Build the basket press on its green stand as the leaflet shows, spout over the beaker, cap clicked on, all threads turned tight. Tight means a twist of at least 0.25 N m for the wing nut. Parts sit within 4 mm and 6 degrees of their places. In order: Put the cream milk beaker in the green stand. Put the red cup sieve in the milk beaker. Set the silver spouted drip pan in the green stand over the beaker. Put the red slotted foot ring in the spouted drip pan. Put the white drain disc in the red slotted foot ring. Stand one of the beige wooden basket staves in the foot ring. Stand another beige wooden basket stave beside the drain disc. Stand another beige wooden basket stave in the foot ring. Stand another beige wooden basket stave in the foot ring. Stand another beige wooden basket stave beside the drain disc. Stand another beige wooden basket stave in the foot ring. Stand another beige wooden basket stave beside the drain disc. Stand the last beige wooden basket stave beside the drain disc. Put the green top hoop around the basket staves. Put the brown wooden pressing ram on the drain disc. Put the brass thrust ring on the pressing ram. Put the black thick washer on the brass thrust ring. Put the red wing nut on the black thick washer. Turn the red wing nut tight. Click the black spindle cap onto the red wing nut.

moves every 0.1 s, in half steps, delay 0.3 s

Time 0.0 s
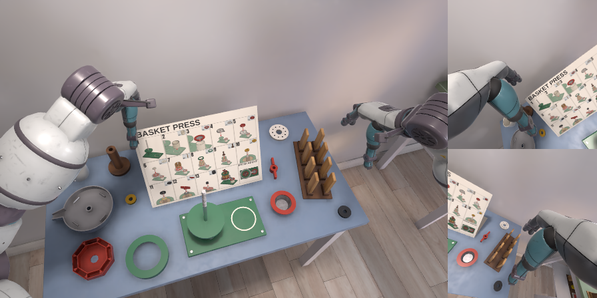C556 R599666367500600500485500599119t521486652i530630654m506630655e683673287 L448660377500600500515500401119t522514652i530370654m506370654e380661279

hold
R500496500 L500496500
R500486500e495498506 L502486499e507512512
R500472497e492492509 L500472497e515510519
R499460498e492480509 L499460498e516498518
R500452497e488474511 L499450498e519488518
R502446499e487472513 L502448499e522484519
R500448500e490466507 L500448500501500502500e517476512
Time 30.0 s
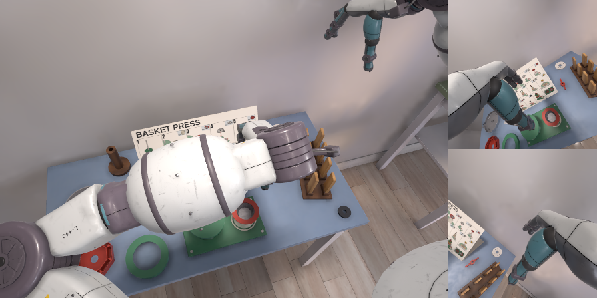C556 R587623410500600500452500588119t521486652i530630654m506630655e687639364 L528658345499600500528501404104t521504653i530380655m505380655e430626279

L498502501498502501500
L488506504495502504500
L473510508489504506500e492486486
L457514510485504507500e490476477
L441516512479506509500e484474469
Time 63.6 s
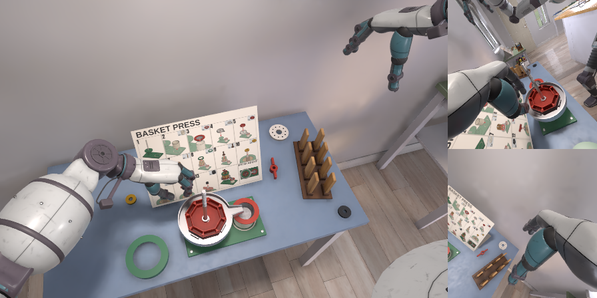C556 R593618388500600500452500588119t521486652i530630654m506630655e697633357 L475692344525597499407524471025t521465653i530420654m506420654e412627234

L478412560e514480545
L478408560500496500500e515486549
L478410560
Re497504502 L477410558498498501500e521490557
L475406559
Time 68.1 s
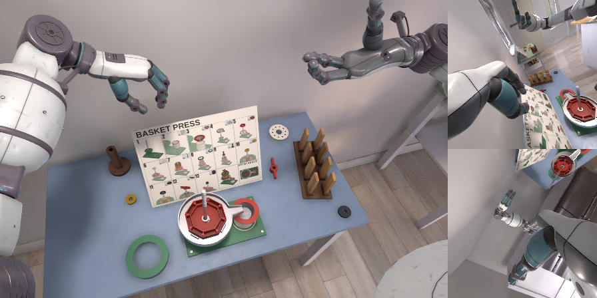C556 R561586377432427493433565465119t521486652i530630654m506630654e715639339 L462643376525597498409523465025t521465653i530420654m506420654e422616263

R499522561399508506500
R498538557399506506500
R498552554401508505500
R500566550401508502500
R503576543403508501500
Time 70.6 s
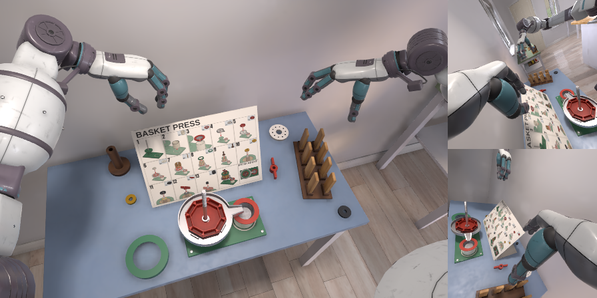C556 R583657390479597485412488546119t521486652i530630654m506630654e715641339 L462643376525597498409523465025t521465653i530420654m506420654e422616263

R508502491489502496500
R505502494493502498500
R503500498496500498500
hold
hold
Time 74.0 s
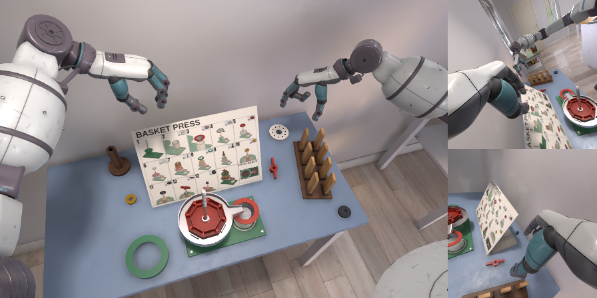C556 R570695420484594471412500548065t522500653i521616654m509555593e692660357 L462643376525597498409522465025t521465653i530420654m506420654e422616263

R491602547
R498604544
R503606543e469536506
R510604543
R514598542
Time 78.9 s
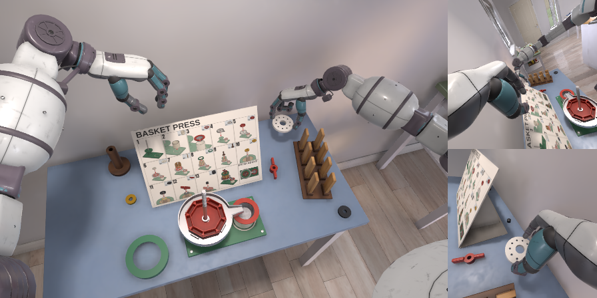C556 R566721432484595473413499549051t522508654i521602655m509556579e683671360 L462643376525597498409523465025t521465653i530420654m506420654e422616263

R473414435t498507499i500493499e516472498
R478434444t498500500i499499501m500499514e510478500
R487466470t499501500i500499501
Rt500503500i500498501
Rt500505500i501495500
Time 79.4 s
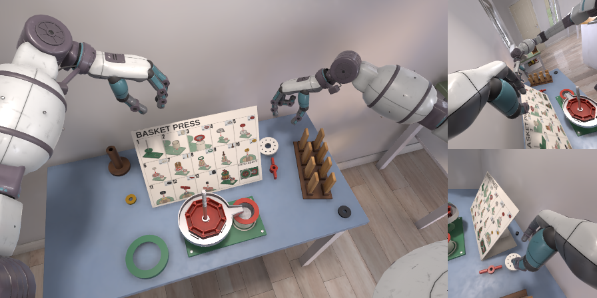C556 R561698416484595473413499549030t522521653i522589654m509555582e688663360 L462643376525597498409523465025t521465653i530420654m506420654e422616263

Rt500506500i500495500
Rt500505500i501495500
Rt500505500i500495500
Rt500505500i501495500
R500500500t500505500i501495500
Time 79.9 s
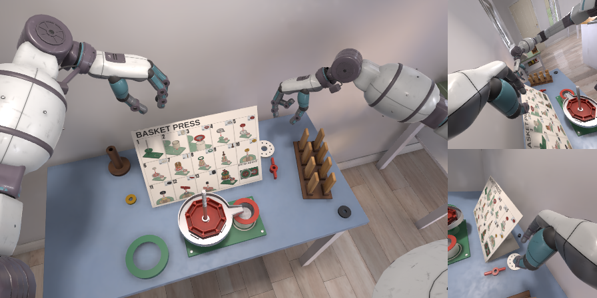C556 R560697416484595472412499548023t521526653i523584655m509555593e688662360 L462643376525597498409523465025t521465653i530420654m506420654e422616263

Rt500505500i501495500
Rt500505500i500495500
Rt500505500i500495500
Rt499505500i500495500
Rt500505500i501495500
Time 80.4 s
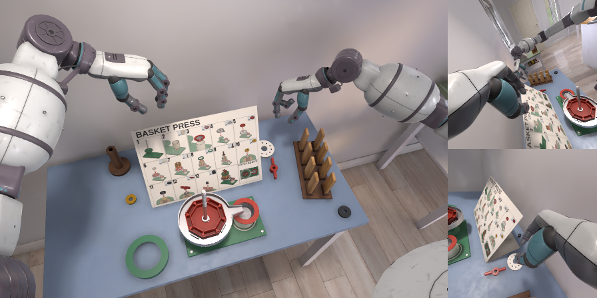C556 R560697415484595472412499548012t522533653i524576655m509555593e688662360 L462643376525597498409523465025t521465653i530420654m506420654e422616263

Rt500505500i501495500
Rt500505500i501495500
Rt500505500i501495500
Rt500505500i500496500
R498506501t500501500i499506500
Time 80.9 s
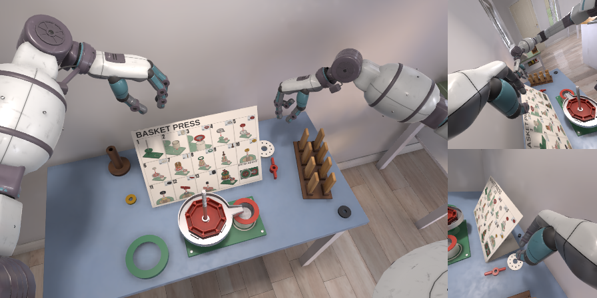C556 R560697415484595472412499548001t522541653i525569655m509555593e688662360 L462643376525597498409523465025t521465653i530420654m506420654e422616263

R497524502500502500500t500495500i498512500
R494546505500506500500t499491500i498514500
R489570508500510500500t500489500i499513500
R484582509500514500500t500489500i499511500
R483592511500516500500t500489500i498511500
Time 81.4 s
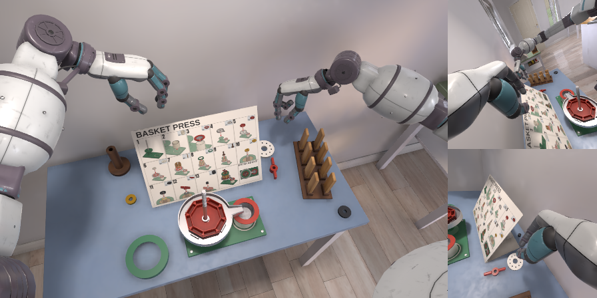C556 R559702416483595472413499550005t521540653i523577655m509555593e687664360 L462643376525597498409523465025t521465653i530420654m506420654e422616263

R483592511502516499500t500488500i498511500e492528496
R483594511503516500500t500488500i499511499e490526497
R484594509501516502500t500488500i499511499
R486594508500516500500t500488500i500511500
R488586507502514499500t500489500i500511500
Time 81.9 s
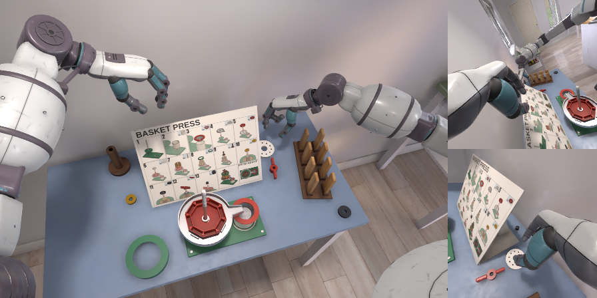C556 R555725419480595475421500561031t521523654i521594655m509555593e685672359 L462643376525597498409523465025t521465653i530420654m506420654e422616263

R489570506503510500500t500489500i500511500
R495552504t500489500i500511500
R498526501t500491500i500508500
R500508500500502500500
hold
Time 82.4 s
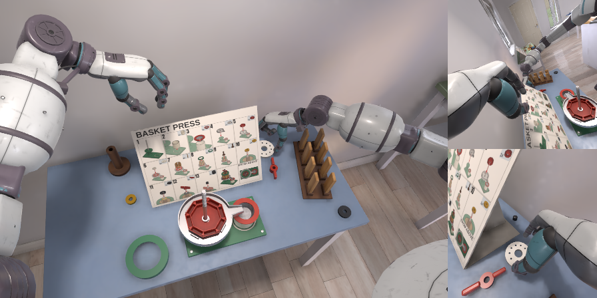C556 R552745421478595477427500569058t521505654i521612655m509555593e681680357 L462643376525597498409523465025t521465653i530420654m506420654e422616263

hold
R500516500
R500530500
R499534498
R500524500
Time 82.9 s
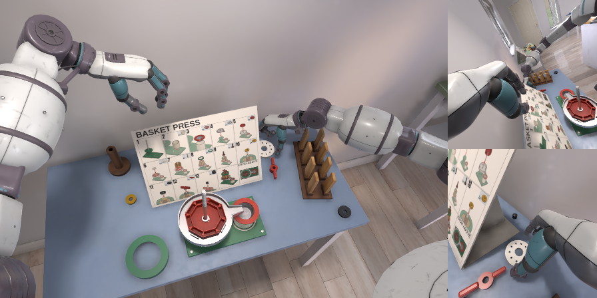C556 R552747421477595477428500569065t521499654i521616655m509555593e681681357 L462643376525597498409523465025t521465653i530420654m506420654e422616263

R500514500
R502510499
hold
hold
Ri500499500
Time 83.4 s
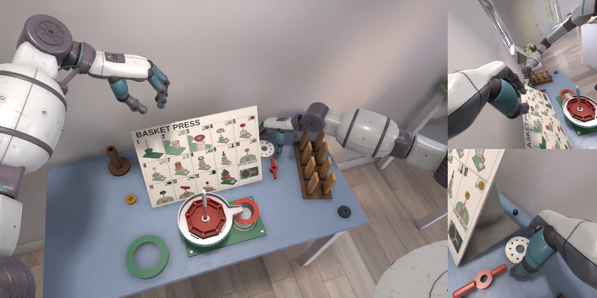C556 R552751421478595476428500569066t522499654i521616655m509555593e680683357 L462643376525597498409523465025t521465653i530420654m506420654e422616263

Rt499504500i500496500
hold
Ri500496500
Rt500505500i500496500
Ri500496500
Ri500495500
Rt499506500i500495500
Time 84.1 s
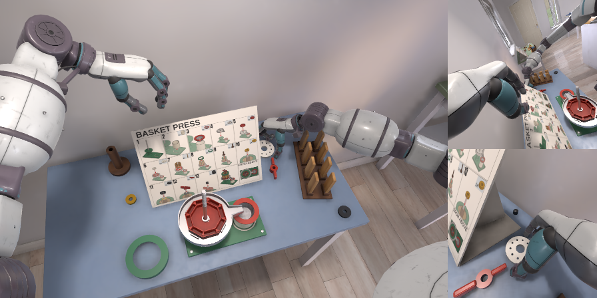C556 R552752421478595476428500569063t522500653i521611655m509555593e680683357 L462643376525597498409523465025t521465653i530420654m506420654e422616263

Rt499507500i500495500
Ri500495500
Rt499508500i500494500
Ri500494500
Rt499508500i500494500
Rt499508500i500495500
Rt499508501i500495500
Rt499504501i500499500
Rt499507501i500496500m500500499
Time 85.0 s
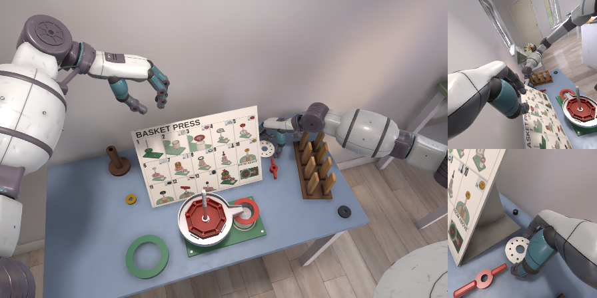C556 R552752421478595477428500569053t522505653i521603654m509555593e680683357 L462643376525597498409523465025t521465653i530420654m506420654e422616263

Rt499510500i501492500m500499496
Rt499511500i501491500
Rm500500496
R500508500t499511500m500500496
R500500500m500500496
R500492500m500500496
R503482500e510484500
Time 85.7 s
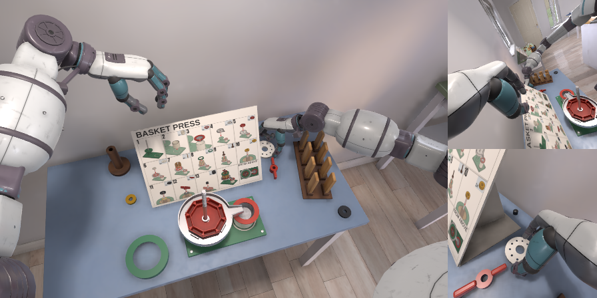C556 R552751421478595476428500569051t522506653i522601655m509554588e680683357 L462643376525597498409523465025t521465653i530420654m506420654e422616263

R509472498m500500496
R520458497
R530444493501502502500t501510500m500500496
R536422488501504502500
R534410479500504500500m500501498
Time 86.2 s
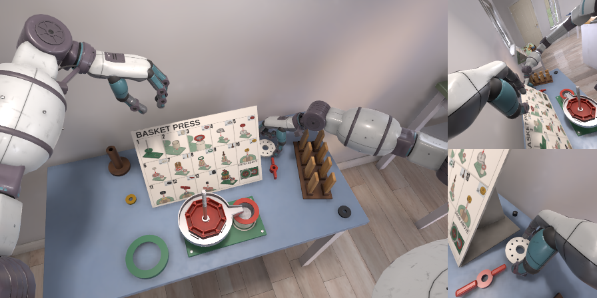C556 R553747420477595477428500569050t521507653i521601655m509554582e683679357 L462643376525597498409523465025t521465653i530420654m506420654e422616263

R527400472499504498500
R518400464497504500500
R504400456498506501500e528454494
R492402450500506500500e519458498
R479408446499506498500e506470505
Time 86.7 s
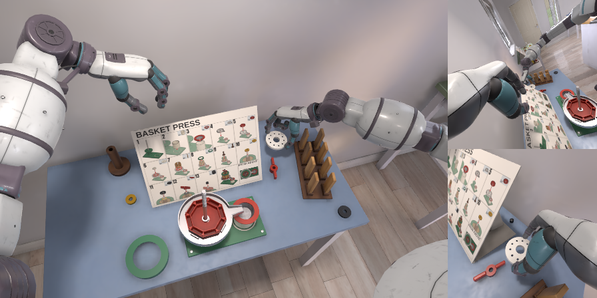C556 R561725415477595479430499572050t521508653i521602655m509555579e694668353 L462643376525597498409523465025t521465653i530420654m506420654e422616263

R471414442497506500500
R460420438497506500500
R451422436500506500500
R445430434500506500500
R442438431500506500500
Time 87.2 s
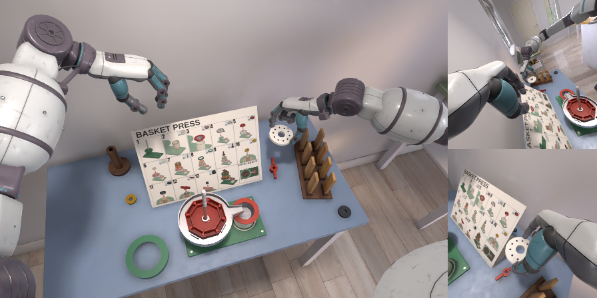C556 R557701402475595480435499576050t521508653i521602655m509555579e696661354 L462643376525597498409523465025t521465653i530420654m506420654e422616263

R437444430497506500500e442502539
R434448430497506500500e433502544
R431452429500506500500e421504545
R429458426500506500500t502510500m500501500e411508545
R426460426500504500500e401506545
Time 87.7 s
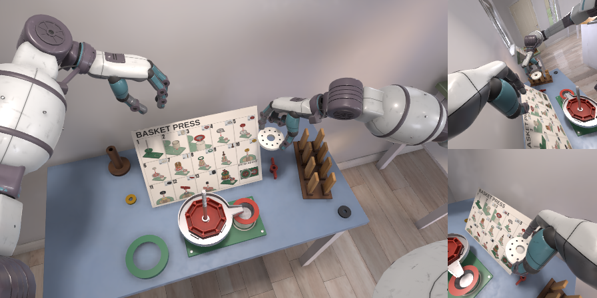C556 R542684384474595481440499580050t521508653i521602655m509555579e683662363 L462643376525597498409522465025t521465653i530420654m506420654e422616263

R426468426499504498500e394504543
R424472427500506500500e389504539
R422478424e381500535
R422486421500504500500e376502529
R422488424500504500500e374500523
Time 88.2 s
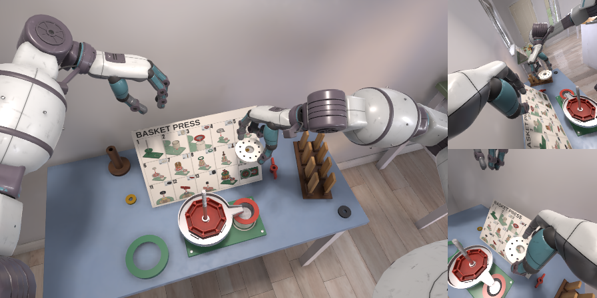C556 R523673365473595483444499583051t523508653i521602655m509556579e657663374 L462643376525597498409522465025t521465653i530420654m506420654e422616263

R425496424500504500500e378500515
R430506425e385504507
R443510435e407506500
R460514450
R479510473500500500500
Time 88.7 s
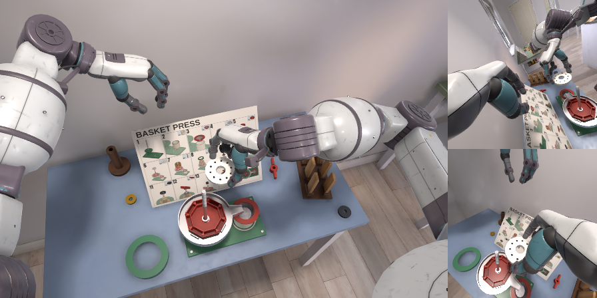C556 R503671344472595484448499585051t523508653i521602655m509556579e625664380 L462643376525597498409522465025t521465653i530420654m506420654e422616263

R494504492
hold
hold
hold
R501502502
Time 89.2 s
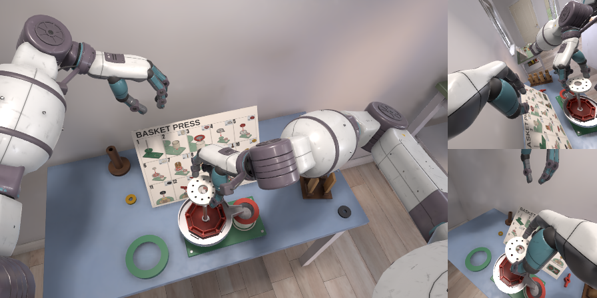C556 R496673336472595484448499585051t523508653i521602655m509556579e616665379 L462643376525597498409523465025t521465653i530420654m506420654e422616263

R501504502497500500500
R501508502
R501520502
R501532502
R500548500
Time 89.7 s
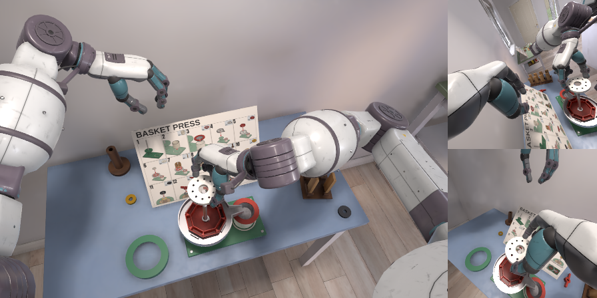C556 R496673336472595483448500585051t523508653i521602655m509556579e617666379 L462643376525597498409523465025t521465653i530420654m506420654e422616263

R500562500e518532491
R500572500e522536489
R501576502e525540486
R500578500e523542485
R500580500e522542483
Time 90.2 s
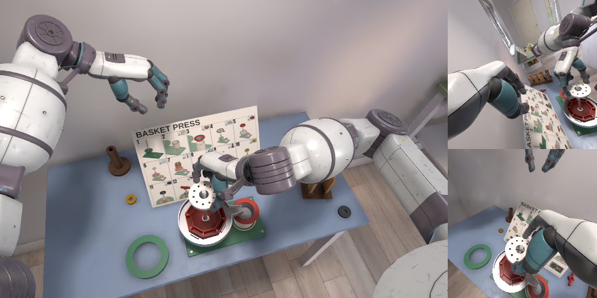C556 R496685336472595483448500585051t523508653i521602655m509556579e621673377 L462643376525597498409523465025t521465653i530420654m506420654e422616263

R500578500e522542483
R500576500e522540483
R502572499e519536483
R501560502e516528485
R500536500t499510500e510516490
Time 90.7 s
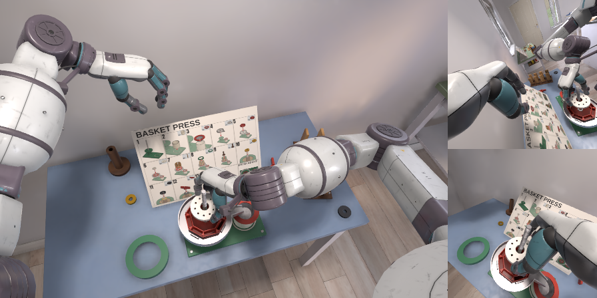C556 R496706336472595483448500585051t523508653i521602655m509556579e626684373 L462643376525597498409523465025t521465653i530420654m506420654e422616263

Re503506498
hold
hold
R500504500
R500510500
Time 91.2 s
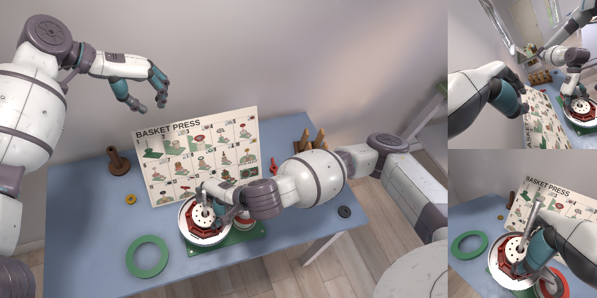C556 R496716336472595483448500585051t522508653i521602655m509556579e629688371 L462643376525597498409523465025t521465653i530420654m506420654e422616263

R500514500
R500512500501502502500
R500512500
R500510500
R500506500
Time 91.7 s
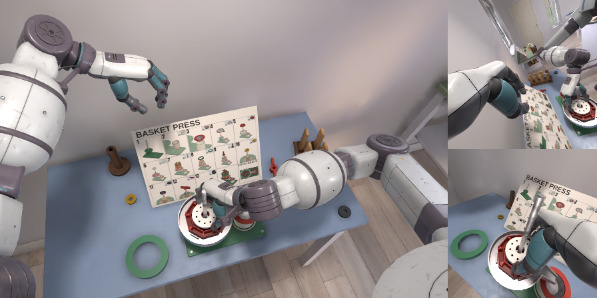C556 R496718336472595483448500585051t522508653i521602655m509556579e629689370 L462643376525597498409523465025t521465653i530420654m506420654e422616263

hold
hold
Rt500507500i500493500
Rt500502500i500498500
Rt500499500i500501500
hold
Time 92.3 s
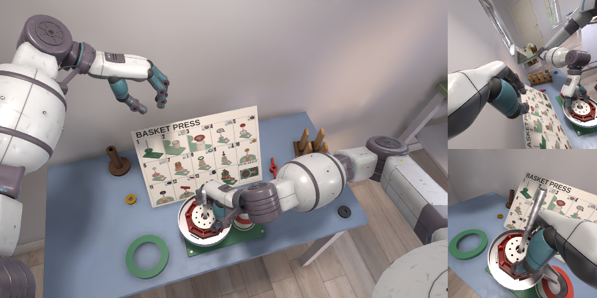C556 R496720336471594484449499586051t522508653i521602655m509556579e629690369 L462643376525597498409523465025t521465653i530420654m506420654e422616263

hold
Rt499498500i500501500
R500502500t499496500i500503500
Rt499493500i500508500m500499504
Rm500498508
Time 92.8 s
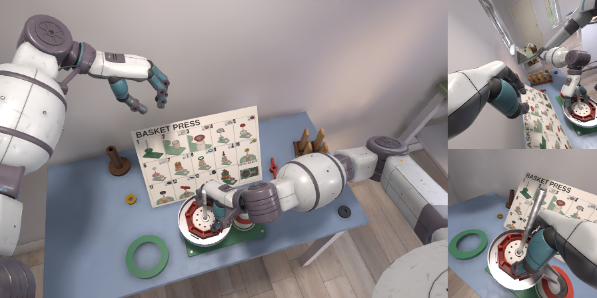C556 R496720336471594484449499586053t523507653i521603655m509556579e629690369 L462643376525597498409523465025t521465653i530420654m506420654e422616263

Rt497495500m500498509
Ri500504500m500499509
Rm500500506
R501498502t497498499m500501505
R501480502500498500500t498499500i500502500m500501502
R500462500t499505500i501496500m500500499
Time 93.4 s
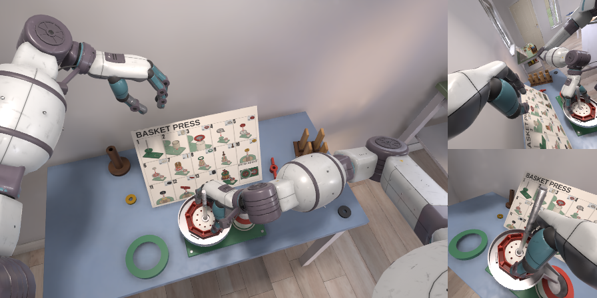C556 R496720336471594484449499586058t523503654i521609655m509554590e629691369 L462643376525597498409523465025t521465653i530420654m506420654e422616263

R500468500t500512501i501488500m500499496e493480510
Rt501519500i502481499e496488505
R500500500t500498499i499506499m500500502
hold
hold
